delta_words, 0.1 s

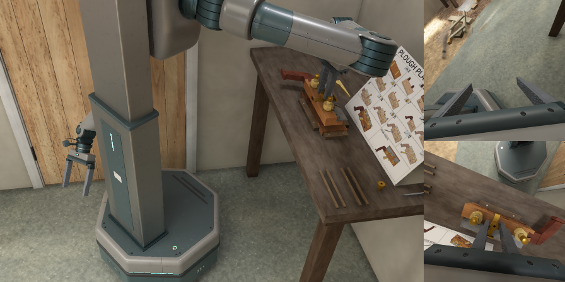R 440 929 1295, -1 100 0, -39 -1 92, 29. L -543 1454 1263, -18 77 -61, -79 26 56, 128. Base. Camera 1845, 2 67 74, 100 -3 0

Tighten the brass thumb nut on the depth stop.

R right 0 tipaway 0 close 29 L right 0 B500500500
